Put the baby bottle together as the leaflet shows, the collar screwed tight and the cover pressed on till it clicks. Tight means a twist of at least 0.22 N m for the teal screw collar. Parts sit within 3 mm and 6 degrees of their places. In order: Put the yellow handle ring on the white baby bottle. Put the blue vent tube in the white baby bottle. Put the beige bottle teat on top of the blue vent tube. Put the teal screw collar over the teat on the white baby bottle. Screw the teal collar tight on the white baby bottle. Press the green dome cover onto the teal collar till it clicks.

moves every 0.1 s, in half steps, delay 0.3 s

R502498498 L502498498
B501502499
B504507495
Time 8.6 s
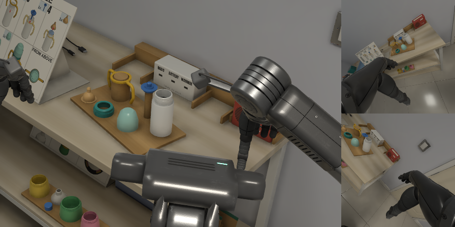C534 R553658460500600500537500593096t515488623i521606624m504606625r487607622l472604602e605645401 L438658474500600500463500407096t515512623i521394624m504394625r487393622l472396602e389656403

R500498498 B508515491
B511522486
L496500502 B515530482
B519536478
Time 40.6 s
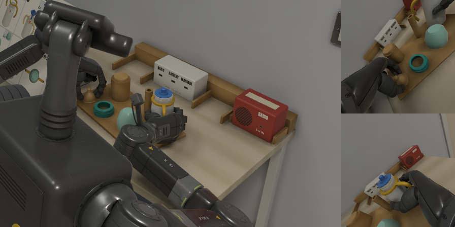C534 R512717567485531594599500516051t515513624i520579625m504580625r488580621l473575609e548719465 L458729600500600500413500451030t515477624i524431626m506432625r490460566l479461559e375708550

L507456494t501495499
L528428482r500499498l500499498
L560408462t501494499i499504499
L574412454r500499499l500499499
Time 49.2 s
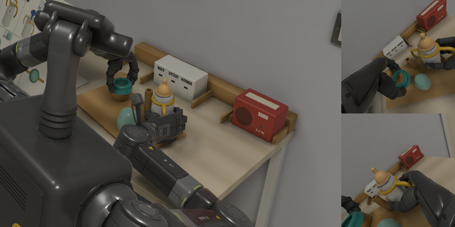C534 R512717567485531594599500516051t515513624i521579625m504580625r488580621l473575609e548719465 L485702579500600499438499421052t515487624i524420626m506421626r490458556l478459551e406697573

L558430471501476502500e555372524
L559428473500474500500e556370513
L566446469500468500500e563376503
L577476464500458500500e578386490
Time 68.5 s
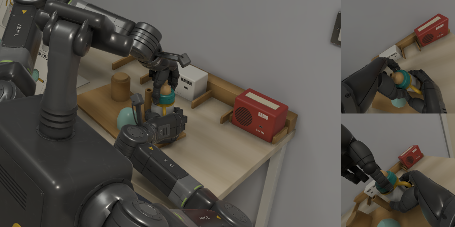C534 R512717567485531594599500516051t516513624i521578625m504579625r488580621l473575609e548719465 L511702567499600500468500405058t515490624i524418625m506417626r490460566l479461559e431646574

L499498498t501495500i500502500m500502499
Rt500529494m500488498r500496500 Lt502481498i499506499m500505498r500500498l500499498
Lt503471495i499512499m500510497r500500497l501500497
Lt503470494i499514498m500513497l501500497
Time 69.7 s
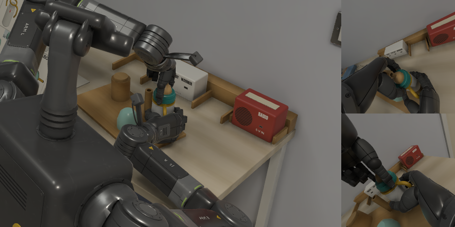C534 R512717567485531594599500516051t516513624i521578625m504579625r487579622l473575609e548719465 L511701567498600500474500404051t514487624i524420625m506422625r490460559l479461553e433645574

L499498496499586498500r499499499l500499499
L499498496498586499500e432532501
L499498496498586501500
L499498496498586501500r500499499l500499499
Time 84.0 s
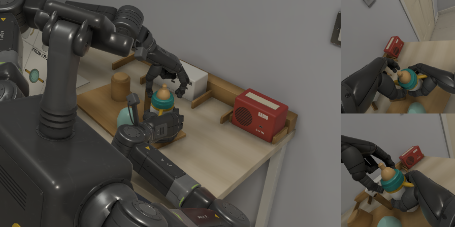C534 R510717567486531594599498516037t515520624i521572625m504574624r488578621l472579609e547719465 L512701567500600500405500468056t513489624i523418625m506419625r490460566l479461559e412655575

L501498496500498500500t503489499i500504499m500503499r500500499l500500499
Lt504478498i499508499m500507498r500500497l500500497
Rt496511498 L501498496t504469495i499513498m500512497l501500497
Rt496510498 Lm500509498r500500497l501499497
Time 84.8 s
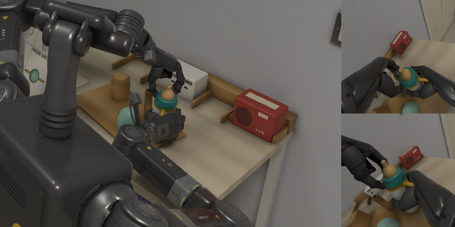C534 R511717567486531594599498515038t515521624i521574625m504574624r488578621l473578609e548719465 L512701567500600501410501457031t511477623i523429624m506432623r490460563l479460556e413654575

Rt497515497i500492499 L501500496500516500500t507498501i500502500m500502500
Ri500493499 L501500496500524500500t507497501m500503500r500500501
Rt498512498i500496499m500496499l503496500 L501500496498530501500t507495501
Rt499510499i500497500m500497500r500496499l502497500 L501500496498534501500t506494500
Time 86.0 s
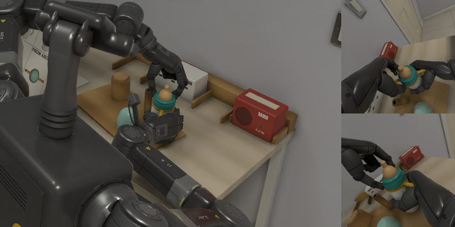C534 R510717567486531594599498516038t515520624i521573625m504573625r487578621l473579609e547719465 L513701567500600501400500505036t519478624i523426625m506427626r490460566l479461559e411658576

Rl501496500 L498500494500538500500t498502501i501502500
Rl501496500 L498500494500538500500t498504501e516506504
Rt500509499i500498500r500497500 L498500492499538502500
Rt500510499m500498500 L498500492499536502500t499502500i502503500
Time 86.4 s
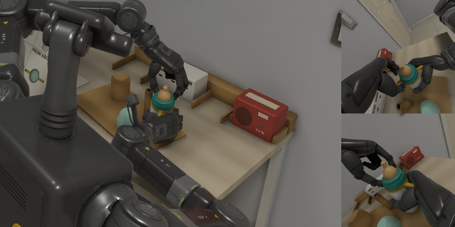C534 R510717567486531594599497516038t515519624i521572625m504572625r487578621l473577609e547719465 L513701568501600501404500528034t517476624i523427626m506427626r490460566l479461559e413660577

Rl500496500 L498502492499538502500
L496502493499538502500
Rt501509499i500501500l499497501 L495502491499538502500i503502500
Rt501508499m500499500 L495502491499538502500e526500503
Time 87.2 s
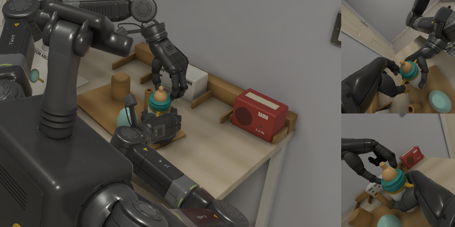C534 R509717566486530594599497515040t514517624i521571625m504572625r487577621l473578609e547719466 L513701568501600501427500568037t516480625i522429626m506427626r490460566l479461559e422661578

Rt503522496i500495499m500494499 L493504490501518502500t498498499i505500499
Rt503521496l500498500 L493506490499516502500t497497499
Rt503518497i500498500m500496499 L493506490497516503500
Rt503516498i499500500m500497499 L493504490499516502500i504499501
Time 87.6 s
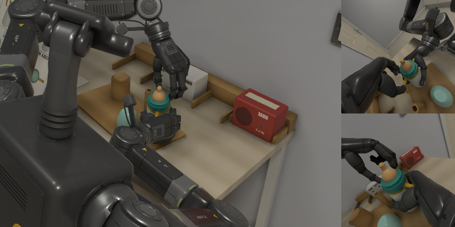C534 R509717566487530594599496515037t513518624i521567624m504572625r488578622l473579609e546719466 L514700568502600501435500576038t516481625i523429625m506427626r490460566l479461559e424662578

Rt503515498i499501500l499497500 L493504490499518502500t500497500i504498501
Rt503514498m500498499 L490504488499518504500
Rr500498500 L491504490499516504500
Rt504517498i500498500 L491504490499516504500t501500501i505496501
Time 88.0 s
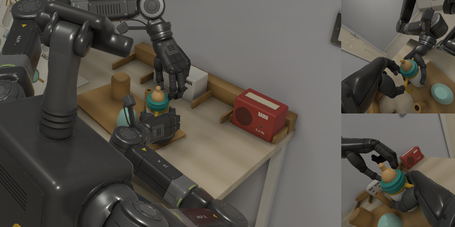C534 R508717566486530594599496515037t513517624i521568624m504571625r488578622l474579609e546720466 L514701568502600501441500581037t514480624i523429625m506427626r490460566l479461559e426662578

Rt503523497i500496500m500496499r500497500 L491506490499516502500t501501500i505495501
Rt504525496i500495499m500495499 L491506490499524502500
Rt504524496i500497499 L491506490499532504500i505494501
Rt504522497m500496499 L491506490499538504500t500501500i505493501
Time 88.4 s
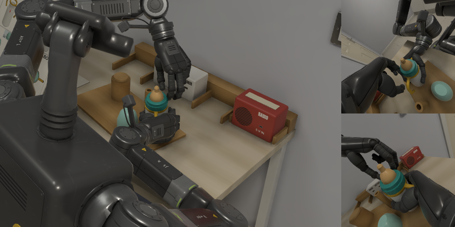C534 R508717566486530594599496516038t513516624i520566624m504571625r488578622l473579609e546720466 L514700568502600501447500585034t514478624i524430625m506427626r490460566l479461559e429662578

Rt504520497i500499500m500497499 L491506490499540504500e530498498
Rt504519498i501500500 L489506491499532504500i505492502
L487506491499522504500i506491502
L488508493499514504500i506490502
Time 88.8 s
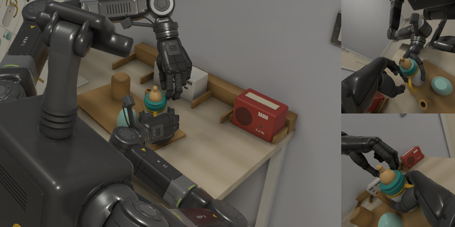C534 R508717566486530594599496516038t512515624i521565624m504571625r488578622l474579609e546720466 L514700568502600501465500594035t515479624i523431624m506427626r490460566l479461559e434662578

Rt505523497i499499500 L490508493499512504500i506489501
R499498498500500500500t505524497m500496499 L499498498500500500500i506488501
Li507488501
Ri500498499 Li506489501
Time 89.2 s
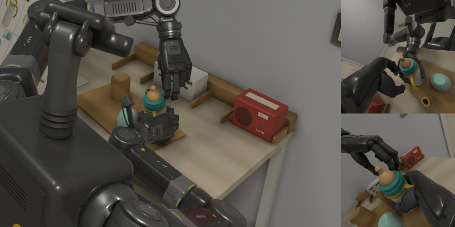C534 R508717566487530594599496516039t511514624i521565624m504571625r488578622l474579609e546720466 L514700568502600500473500596035t515479624i523431625m506427626r490460566l479461559e436662578

Rt501520497i500495499m500494498r500496499
hold
Rt500518497i500497499m500495498 L498498492500502500500t500502500i503490500m500498499
Rt500516498i500498500r500497499l500497501 L496498493500492500500t500508500i504484500m500492500
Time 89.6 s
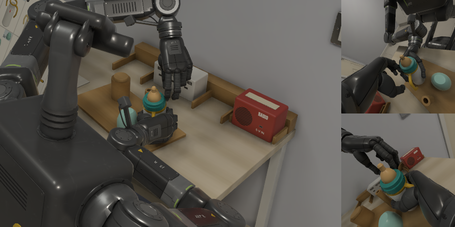C534 R507717566487529595599494515037t513517624i521566624m504571625r487578622l473579609e545720467 L514700568502600501471500596038t515479624i526426626m506427626r490460566l479461559e436662578

Rt500515498i500499500m500496499 L496498493498482501500t500512500i504478499m500488500
Rt500514498l501497500 L496498493498484501500i503479498
Rt499514498r500497500l501499500 L498498492498492501500i502483498
Rt498512499r501498500 L499496496i500493499
Rt498508499i500501500m500497499 Li497503500
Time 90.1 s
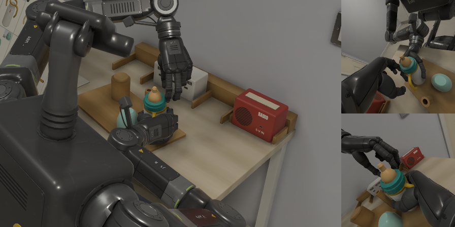C534 R507717566487529595599494515037t513517624i521567625m504572625r487579621l473579609e545720466 L514700568502600501463500593057t514488624i527413626m506418625r490460566l479461559e433662578

Rt499505500i500503500m500498499r501499500l501500500 Li496511501
Rt499505500i500501500r500499500 Li496512501
Ri500499500 Li498511501
Rt499508499i500499500m500496499l501499500 Li499509501
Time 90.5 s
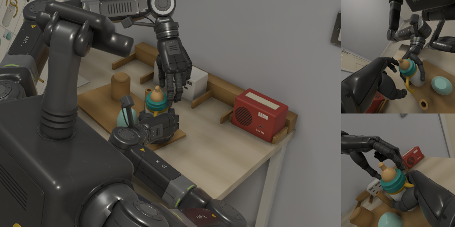C534 R508717566487530594599495515038t513518624i521569625m504572626r488579622l473580609e546720466 L514700568502600500462501592067t514492624i527404624m506415625r490460566l479461559e433662578

Rt499510499r500497500 Li500507500
Rt500511498i500498499m500495498
Ri500498500l501498500
Ri500499500r500497499 Li500504500
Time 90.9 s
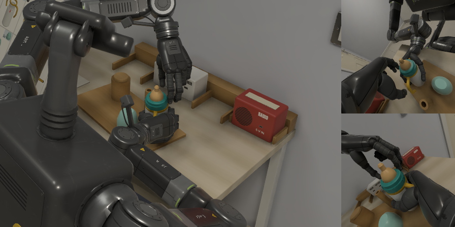C534 R507717566486530594599495516039t512517624i521570625m504573626r488580622l473581609e545720466 L514700568502600500462501592062t514492624i523414625m506415625r490460566l479461559e433662578

Rt500511499
Ri500499500 Li500503500
hold
Rt500510499 L499498498500492500500
Rt499510499 L499498498500474500500i501502500
Rt499509499 L499498498500450500500e456492500
Rt500506500i500502500m500497499r500498500 L499498496500430500500
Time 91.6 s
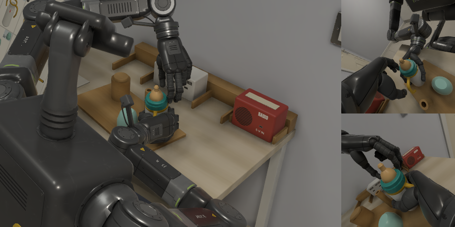C534 R507717566487530594599495516038t512518624i521569625m504572625r488579622l474581609e545720466 L514700568502600500460501592061t514491624i523416625m506415625r490460566l479461559e433662578

L499498496500418500500i500499500
Ri500501500l501499500 L499496496498412499500i500498500
Rt499507499i500499500r501498500 L499496496498412499500
Rm500496499 L499498496498412499500i500498500e449480489
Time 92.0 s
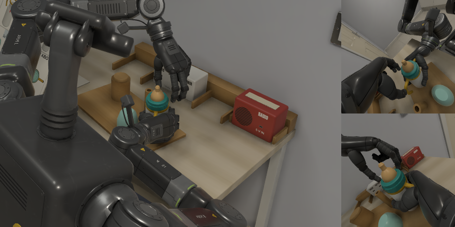C534 R508717566487530594599496515039t512518624i521571625m504573625r487580622l474581609e546720466 L514700568501600501426500568060t515491624i524418625m506415625r490460566l479461559e422661578

L501496496499420498500t500494500i500505500m500505500
L501494496499434498500
L501498498499456498500i500505500m500505500
R501498498 L501498498500478500500t500496500i500505500m500505500
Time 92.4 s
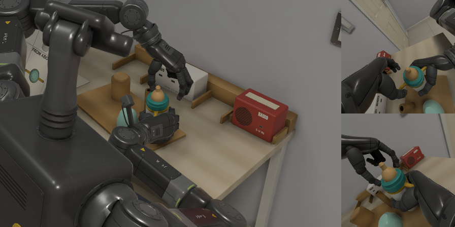C534 R508717566486530594599496516038t512519624i521571625m504573626r488580622l474581609e546719466 L514700568502600501401502516059t515490624i524417625m506416625r490460566l479461559e413658576

Rt499505500i501500500 L499498498500492500500t500496500m500505500
Lt500499500i500501500m500501500
Lt501490499i499505500m500505499r500500498l500499499
Rt500505499i499500500l500499500 Lt502480496i499510498m500509497r500500497l501500497
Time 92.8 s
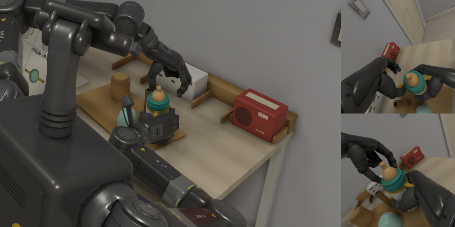C534 R508717566486530594599496516038t512519624i521571625m504573626r488580622l474581609e546719466 L514700568502600501400502496046t515484624i524424625m506423625r490460566l479461559e411656576

Rt500504499r500499500 Lt502475495i499513498m500512497r500500497l501500497
Rm500497499 Lt500507501i501496500m500497501r500500502l500500502
Rt499505500 Lt499517503r500500502l500500502
Rt499506500i500498500m501496499r500498500l500498500 Lt499517503m500492502
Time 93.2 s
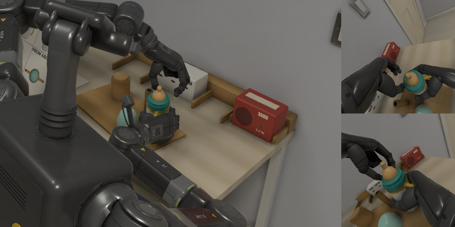C534 R508717566486530594599496516038t513519624i521572625m504573626r488580622l474581609e546719466 L514700568502600501400502496019t516466621i523433624m506432623r490460563l479461557e411657576

Rt499507499 L501498498500502500500t500506501i500500501m500500501r500500501l500500501
Ri500499500 L501498498500508500500
Rt499505499l501498500 L501498496500516500500t500498500m500502500
Rt500504500i500501500 L499498496500524500500
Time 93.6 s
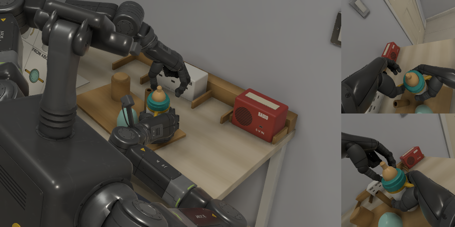C534 R508717566486530594599496516038t512519624i521571625m505572626r488579622l473580609e546719466 L514700568502600501400502496041t515481624i524425625m506425625r490460566l479461559e411657576

Rm500497499 L499498498500530500500t500498500
L499498498500532500500
Ri500499500 L499496498502534499500e509504504
L499498496502534501500
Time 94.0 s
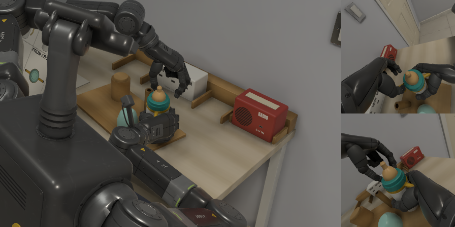C534 R508717566486530594599496516039t513519624i521572625m505572626r488579622l474580609e546719466 L514700568502600500401502511037t515480624i524428626m506427625r490460566l479461560e412658576

L499496498502534501500
L501498498500534500500
Rt500504500i500501500 L499498498500534500500
L499498496500534500500
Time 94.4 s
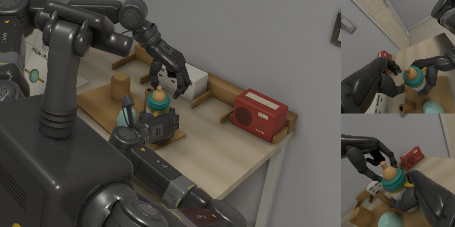C534 R508717566486530594599496516039t513518624i521572625m505572626r488579622l474580609e546720466 L514700568502600501406501533037t515479624i524428626m506427625r490460566l479461560e414659577

L499496496500534500500
Ri500499500m499498499 L501498498500534500500
L501498498500534500500e526500503
Rm500497499 L499498498500534500500
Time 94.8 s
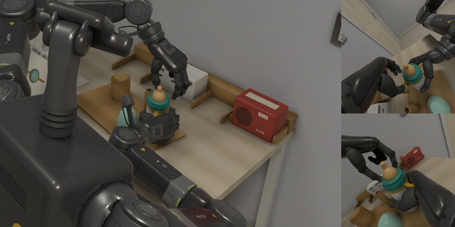C534 R508717566486530594599496516039t513518624i521573625m505572626r488579622l474580609e546720466 L514700568502600500416502554037t515479624i524428626m506427625r490460566l479461560e418661578

L499496498502532499500
Ri501500500 L499498498502532501500
L501498496502534501500
Ri500499500 L501500496501534502500
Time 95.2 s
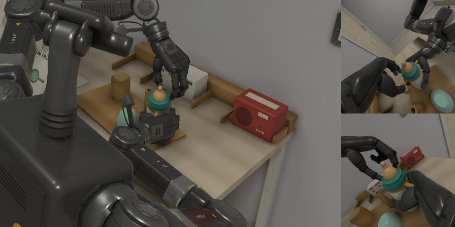C534 R508717566486530594599496516039t513518624i521572625m504573625r488579622l474580609e546719466 L514700568502600500430502572037t515479624i524427626m506427625r490460566l479461560e423661578

Rt500505499 L499500496500534500500i500500499
Rt499506499i500498500 L497500497500534500500
L497500497501534502500e529496498
Rt500509499i500498499m500497499r500498499 L499498496501534502500i501500500
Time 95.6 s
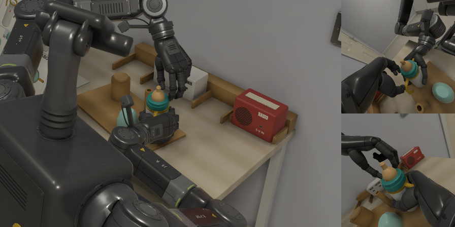C534 R507717566487530594599495516039t512518624i521572625m505572625r488579622l474580609e545720466 L514700568502600500448501585037t515479624i523427625m506427625r490460566l479461560e429662578

L499498496502534501500
Rt501508499 L499500496502528501500i502500501
Rt501510499i500499500m500497499r500498500l499497501 L497500497501522502500
Rt502513499i500498500m500496499 Li503499501
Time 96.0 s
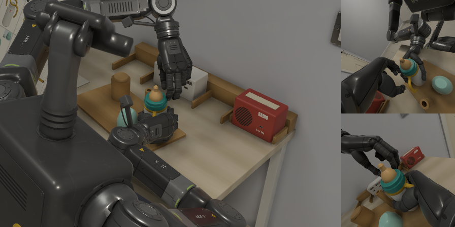C534 R507717566487530595599495516038t511517624i521569625m505572625r488579622l475580608e545720466 L514700568502600500469501595037t515479624i522428625m506427625r490460566l479461560e435662578

Rt503515498m500496498
Rr500497500l499498500 L495502497502502501500
Rt503513499 Li503498500
Rt503512499
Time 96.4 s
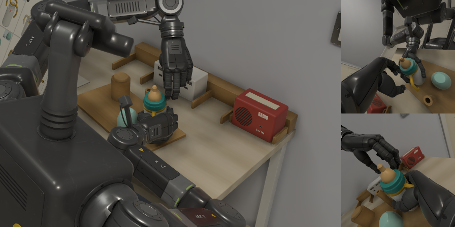C534 R507717566487530595599495515037t511518624i521568624m505571625r488579622l474581609e545720467 L515700568502600500478501597036t515479624i523428625m506427625r490460566l479461560e438662578

Ri499500500 L499498498500500500500
hold
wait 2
L499498496500500500500i502498501
hold
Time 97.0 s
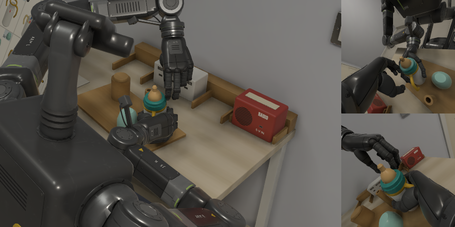C534 R507717566487530595599495515038t511517624i520569625m505571625r488579622l474581609e545720467 L515700568503600499477501597037t515479624i524427625m506427625r490460566l479461560e438662578

hold
Li502498500
hold
Lt500505500i502493500m500495500
Lt500510500i502485499m500489500
Lt500511500i502482499m500489500
Li503482499
L498496494i503483499
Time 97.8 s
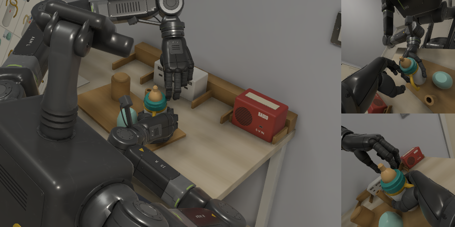C534 R507717566487530595599495515038t512518624i520569625m505571625r488579622l474580609e545720466 L515700568503600499477501597045t515484625i524425625m506422625r490460566l479461560e438662578

Li503484499
Rt500512498i501498499m499496499l499497500
Li503486499
Ri501498500 Li503492499
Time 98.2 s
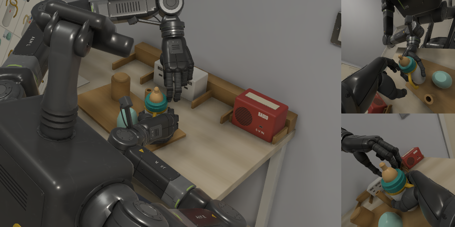C534 R507717566487529595599494515037t513518624i520569625m505572625r488579622l474580609e545720466 L515700568503600500477501597060t515491624i523417625m506416625r490460566l479461560e438662578

Rt499512498m500495499l500497501 Li502500500
Rl501497501 Li501504501
Li500506501
Rt498511499m500496499l501499500 L497500497502490501500i500507501
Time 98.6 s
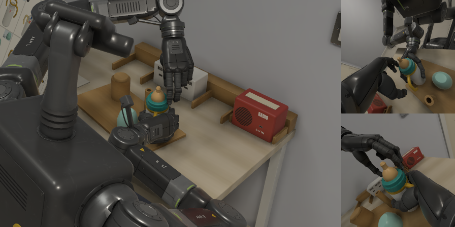C534 R508717566487530594599495515036t513519624i521569625m504572625r488579622l473579609e545720466 L515700568503600499477501597067t515491624i526403624m506416625r490460566l479461560e438662578

Rt498509499i500499500l501500500 L493502498502472501500i499509501
Ri500500499m500497499 L489502499501450502500i499510501
Rt499508499i500501500m500498499r500498500 L492502500500430500500i499510501
Rt499506499r500499500l500501500 L496502501500416500500i499510501e418492498
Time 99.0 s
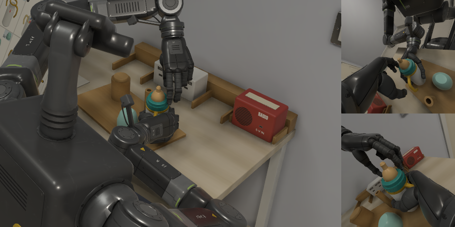C534 R508717566487531594599496515037t513518624i521569625m504572625r488578622l473580609e545720466 L515700567502600500470501595065t515491624i525407625m506416625r490460566l479461560e436662578

Rt499508499m500497499r500498500 L499498498500410500500i499507500
Rt498509499i500498500 L501496496498410499500i499501500
Ri500497500m500496499l499500500 L501496496498412499500i500498500
L501496498499422498500t500496500i500505500m500505500
